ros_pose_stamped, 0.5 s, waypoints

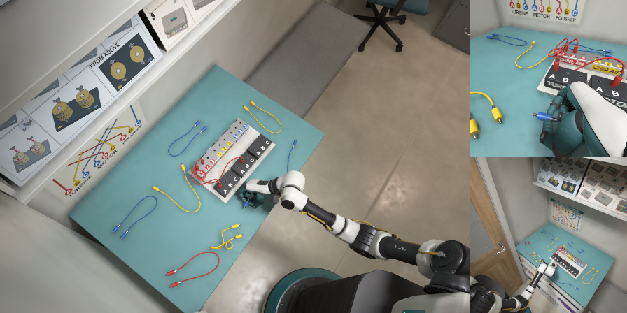R 573 -221 12, 11 52 -85, 98 -20 0, 2, tips 17 34 107, 18 58 108, 7 44 67, -10 42 60, -22 41 54. Base. Camera 513 154 1272, 13 -39 -91, -90 -43 5
pose: {position: {x: 0.5729, y: -0.2210, z: 0.0116}, orientation: {x: -0.746, y: -0.608, z: -0.213, w: 0.172}}
gripper: {position: 0.0016}
thumb: {thumb_x: 0.0171, thumb_y: 0.0344, thumb_z: 0.1066}
index: {index_x: 0.0183, index_y: 0.0576, index_z: 0.1083}
middle: {middle_x: 0.0066, middle_y: 0.0444, middle_z: 0.0667}
ring: {ring_x: -0.0101, ring_y: 0.0418, ring_z: 0.0596}
little: {little_x: -0.0217, little_y: 0.0406, little_z: 0.0540}
base: {forward: 0.0000, left: 0.0000, turn_left: 0.000}

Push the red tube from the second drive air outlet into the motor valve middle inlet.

pose: {position: {x: 0.5792, y: -0.2220, z: -0.0006}, orientation: {x: -0.746, y: -0.607, z: -0.213, w: 0.171}}
gripper: {position: 0.0000}
thumb: {thumb_x: 0.0173, thumb_y: 0.0378, thumb_z: 0.1051}
index: {index_x: 0.0191, index_y: 0.0537, index_z: 0.1062}
middle: {middle_x: 0.0066, middle_y: 0.0445, middle_z: 0.0665}
ring: {ring_x: -0.0102, ring_y: 0.0417, ring_z: 0.0591}
little: {little_x: -0.0211, little_y: 0.0407, little_z: 0.0538}
base: {forward: 0.0001, left: -0.0001, turn_left: 0.000}
